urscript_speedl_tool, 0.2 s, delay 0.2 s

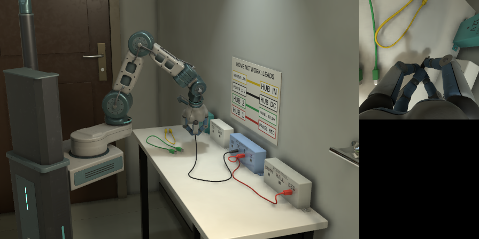R 67 605 1903, 0 91 41, 100 0 0, 2, tips 0 -10 158, 29 0 157, 0 11 158, 8 0 143. Base. Camera 666, 0 28 96, 100 0 0

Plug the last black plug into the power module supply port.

speedl(in_tool([0.130, -0.071, 0.064, -0.30, 0.12, 0.58]), a=5)
rq_move(254)
set_thumb([0.000, 0.000, 0.000])
set_index([0.000, 0.000, 0.000])
set_middle([0.000, 0.000, 0.000])
set_ring([0.000, 0.000, 0.000])
set_base([0.000, 0.000, 0.00])
